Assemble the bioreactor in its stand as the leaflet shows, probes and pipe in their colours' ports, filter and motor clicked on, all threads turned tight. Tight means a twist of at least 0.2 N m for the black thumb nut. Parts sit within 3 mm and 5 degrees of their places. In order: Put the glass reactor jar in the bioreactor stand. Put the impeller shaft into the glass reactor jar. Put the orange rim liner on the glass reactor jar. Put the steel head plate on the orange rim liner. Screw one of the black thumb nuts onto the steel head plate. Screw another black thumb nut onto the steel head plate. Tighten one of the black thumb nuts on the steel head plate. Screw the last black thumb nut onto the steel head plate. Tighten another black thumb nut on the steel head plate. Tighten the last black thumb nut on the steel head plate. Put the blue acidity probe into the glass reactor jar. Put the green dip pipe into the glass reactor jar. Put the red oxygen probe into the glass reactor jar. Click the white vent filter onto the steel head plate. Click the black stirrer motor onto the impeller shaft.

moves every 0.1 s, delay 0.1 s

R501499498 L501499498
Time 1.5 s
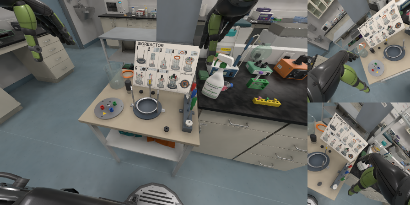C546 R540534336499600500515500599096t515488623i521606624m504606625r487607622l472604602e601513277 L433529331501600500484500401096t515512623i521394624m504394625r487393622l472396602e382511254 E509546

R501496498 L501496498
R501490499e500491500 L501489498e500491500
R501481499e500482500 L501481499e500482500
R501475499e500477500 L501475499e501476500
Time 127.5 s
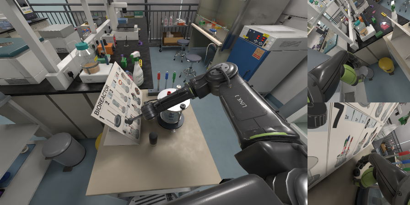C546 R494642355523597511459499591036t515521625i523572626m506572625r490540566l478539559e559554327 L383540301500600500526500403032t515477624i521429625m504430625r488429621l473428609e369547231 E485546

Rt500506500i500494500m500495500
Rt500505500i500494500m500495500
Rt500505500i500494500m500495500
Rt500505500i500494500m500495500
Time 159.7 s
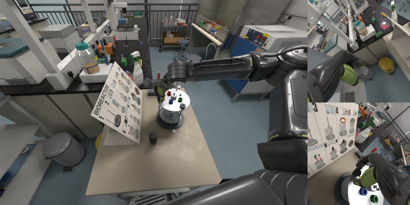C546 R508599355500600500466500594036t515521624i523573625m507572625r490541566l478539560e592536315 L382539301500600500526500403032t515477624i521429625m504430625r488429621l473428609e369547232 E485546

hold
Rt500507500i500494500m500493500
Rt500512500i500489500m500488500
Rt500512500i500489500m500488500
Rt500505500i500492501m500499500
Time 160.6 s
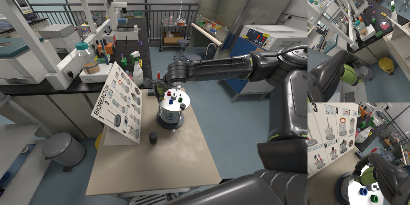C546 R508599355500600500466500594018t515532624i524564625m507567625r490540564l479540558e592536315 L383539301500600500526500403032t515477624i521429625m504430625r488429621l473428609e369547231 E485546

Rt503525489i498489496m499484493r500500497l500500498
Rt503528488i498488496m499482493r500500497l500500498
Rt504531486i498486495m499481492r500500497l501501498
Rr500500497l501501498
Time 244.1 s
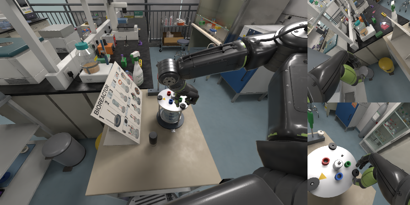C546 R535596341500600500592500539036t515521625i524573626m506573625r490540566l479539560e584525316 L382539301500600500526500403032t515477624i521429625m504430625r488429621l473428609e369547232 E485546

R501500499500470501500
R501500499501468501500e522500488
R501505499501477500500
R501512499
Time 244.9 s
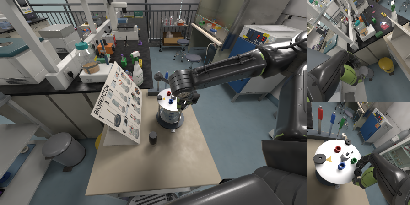C546 R535600341500600500564500577037t515521625i524573626m506573625r490540566l479539560e592527313 L382539301500600500526500403032t515477624i521429625m504430625r488429621l473428609e369547232 E485546

hold
hold
Rt500503500i500497500m500498500
Rt500513500i500488500m500488500
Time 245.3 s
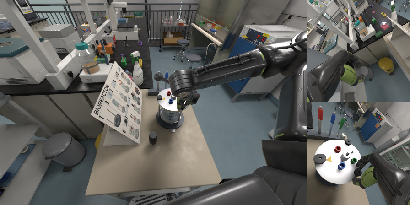C546 R535600341500600500564500577035t515522625i524572626m506572625r490540566l479539560e591527313 L382539301500600500526500403032t515477624i521429625m504430625r488429621l473428609e369547232 E485546

Ri500488500
Rt500511500i500489500m500488500
Rt501508497i499498498m500497497r500500499
Rt503522491i498493496m500491494r500500497l501500498
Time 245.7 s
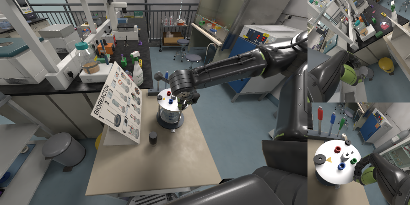C546 R535599341500600500564500577019t515529626i524562626m506565627r490540566l479539560e591527313 L382539301500600500526500403032t515477624i521429625m504430625r488429621l473428609e369547232 E485546

Rt503526488i498492495m499489493
Rt502522491i498492497m499489495r500500497l501501497
Ri498491497r500500497
Rm500488495r500500497l501500497
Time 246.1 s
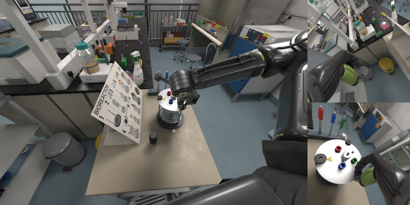C546 R535600341500600500564500577017t516532623i523563624m505566625r490540562l479540556e591527313 L383539301500600500526500403032t515477624i521429625m504430625r488429621l473428609e369547232 E485546

Rt501521492i499491497r500500497l500500498
Rt502524491i499490497m500487495r500500497l500500498
Rt502526489i499489496m500486494r500501497l500500498
Rt501521492i499491497m500489495l500501498
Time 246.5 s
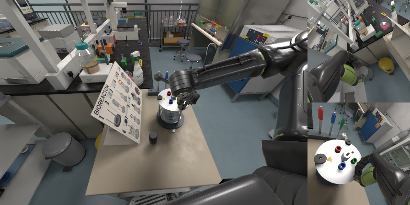C546 R535600341500600500564500577017t516532624i524562624m506566625r490540559l479540554e591527313 L383539301500600500526500403032t515477624i521429625m504430625r488429621l473428609e369547232 E485546

R502498499500506500500r500501498l500501498
R502498499500513500500
R502498499500520500500t501524490i498491497m500487495r500501499l500501499
R502498499500525500500t502527488i497489496m500485494
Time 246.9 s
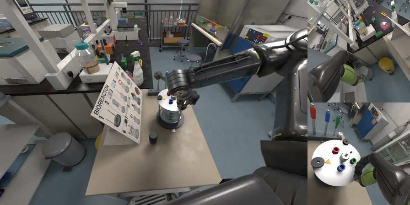C546 R535600341500600500576500564017t515532624i524562624m506566625r490541557l478541552e588527315 L382539301500600500526500403032t515477624i521429625m504430625r488429621l473428609e369547232 E485546

R501498499500525500500t502531486i497487495m500484493r499501499l500501499
R502498498500521500500m499483492r499501499
R502498498500514500500i498486495r500501499e492498503
hold
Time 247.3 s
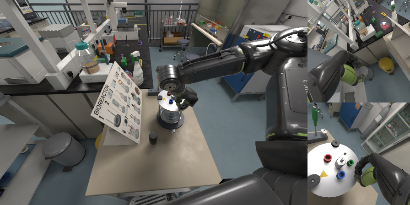C546 R535600341500600500592500538017t514532623i523562624m506566625r490542556l478542551e582527317 L383539301500600500526500403032t515477624i521429625m504430625r488429621l473428609e369547231 E485546

hold
R502498497
hold
hold
R502498497500512501500
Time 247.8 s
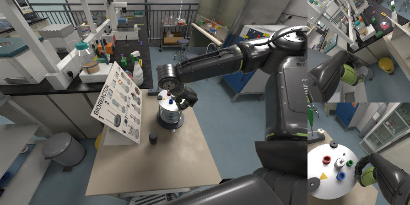C546 R535600341500600501593500537017t514532623i524562624m506566625r490543556l478542551e582527317 L383539301500600500526500403032t515477624i521429625m504430625r488429621l473428609e369547231 E485546

R502498497500523501500e486492502
R501498497499517500500
hold
R501498496499501500500
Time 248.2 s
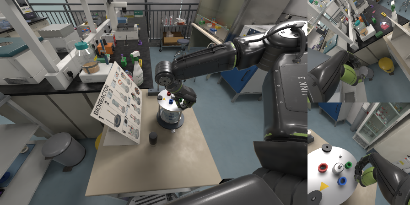C547 R535600341500600500599500516017t514532623i524562624m506566625r490543556l478542551e579525317 L383539301500600500526500403032t515477624i521429625m504430625r488429621l473428609e369547231 E485546

hold
hold
R501498496500512500500e495497501
R501498496500523500500e487492501
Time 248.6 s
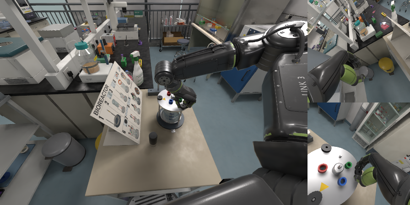C547 R535600341500600501600500509017t515532623i524562624m506566625r490543556l478542551e577525318 L383539301500600500526500403032t515477624i521429625m504430625r488429621l473428609e369547231 E485546

R501498496499518500500e489492500
hold
hold
Rt502524491i498490497m500487495
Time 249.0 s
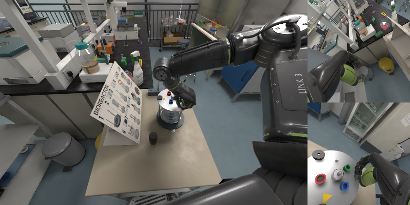C547 R535600341500600500600500493017t515532623i524562624m506566625r490543556l478542551e575522317 L383539301500600500526500403032t515477624i521429625m504430625r488429621l473428609e369547231 E485546

Rt501508498i499497499m500495499
Rt500499500i500501500m500501500
Rt500497500i500503500m499503500
Rt499496500i500504500m500505500
Rt499491500i499508500m500507500r500500503l500498504
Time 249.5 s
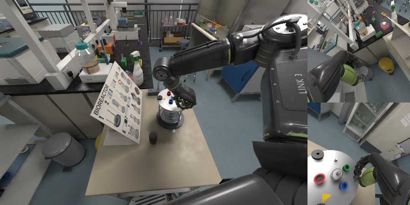C546 R535599341500600500600500493025t515528624i525567625m506570625r490543556l478542551e575522318 L383539301500600500526500403032t515477624i521429625m504430625r488429621l473428609e369547231 E485546

Rt500491500i499508500m500503500r500499503l500499503
Rt500495500i499505500r500498507l501498506
Ri500501500m500499500r500499504l501500503
Ri500499500r500499503l500500503
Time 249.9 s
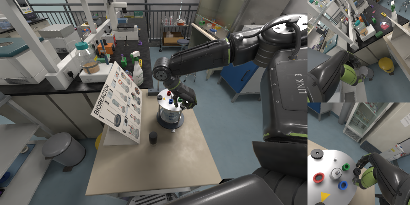C546 R535599341500600500600500493037t515521624i523574625m506573625r490541562l479540556e575522318 L382539301500600500526500403032t515477624i521429625m504430625r488429621l473428609e369547232 E485546

Rr500500502l500500502
hold
Rr500500502
R501498499t500498500i500502500m500502500r500500502l500500501
R501494499
R501490499
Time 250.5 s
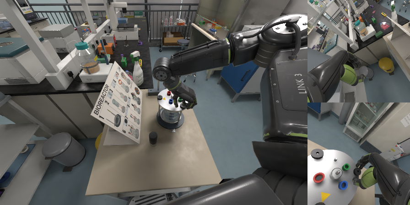C546 R535599341500600500600500493038t515520624i524574625m506574625r490541565l478540559e575522318 L383539301500600500526500403032t515477624i521429625m504430625r488429621l473428609e369547232 E485546

R502488499l501499501
R502488500501498500500
R501491500501486500500
R501496499500473500500
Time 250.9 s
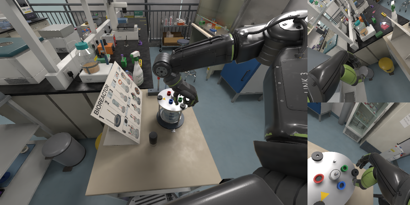C546 R535594341500600501600500497040t515519624i524575625m506575625r490541566l479539560e576520316 L383539301500600500526500403032t515477624i521429625m504430625r488429621l473428609e369547232 E485546

R501498499500467501500
R501498499500469501500e514495492
R502498499500481500500
R501499499500493500500
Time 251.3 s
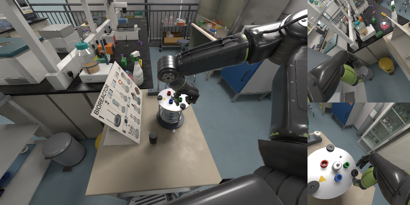C546 R535594341499600500592501540040t515519624i524575625m506575625r490541566l479539560e581518314 L383539301500600500526500403032t515477624i521429625m504430625r488429621l473428609e369547232 E485546

R501500500500499500500
hold
hold
hold
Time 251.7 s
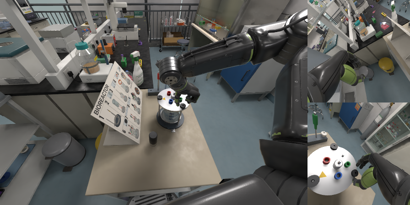C546 R535594341500600500590500543040t515519624i524575625m506575625r490541566l479539560e582518314 L382539301500600500526500403032t515477624i521429625m504430625r488429621l473428609e369547232 E485546

hold
R504503500
R506508502500501500500
R505511501
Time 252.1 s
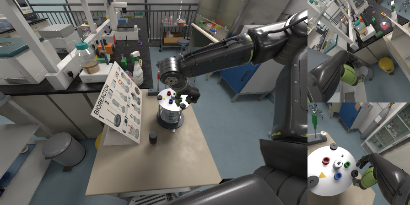C546 R536595341500600500591500542040t515519624i524575625m506575625r490541566l479539560e582519314 L383539301500600500526500403032t515477624i521429625m504430625r488429621l473428609e369547232 E485546

R504511501
R507507502
R511502505
R509500509
